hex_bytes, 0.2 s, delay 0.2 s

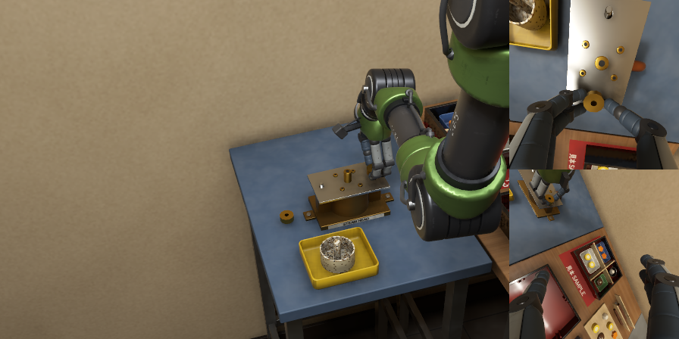R 403 654 1007, -27 75 61, 18 -58 79, 126, tips 0 -75 146, 12 74 147, -12 74 147. L 147 868 1044, 0 100 -2, -26 2 96, 24, tips 0 22 145, 12 -19 147, -12 -17 147. Base. Camera 965, -7 63 77, 99 11 0

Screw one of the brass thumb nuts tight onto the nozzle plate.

8008008008008008000008008008008008008008008008007FB8048008108047F9C248007ED7FF8007F28028007EA801800800800
